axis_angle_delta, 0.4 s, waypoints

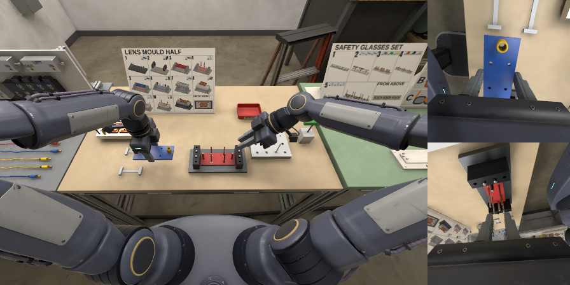R 394 -100 154, 0 66 -75, -99 9 8, 20. L 373 219 129, 0 0 -100, 100 0 0, 55. Base. Head 0 55. Camera 44 0 656, 57 0 -82, 0 -100 0

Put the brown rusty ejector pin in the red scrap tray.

right position: -1.0 5.4 -3.8; rotation: 0.45 -0.60 0.66 7.6
left position: 0.0 -0.1 0.1; rotation: 0.98 -0.07 -0.19 0.1; gripper: 4.0
base: 0.0 0.0 0.0
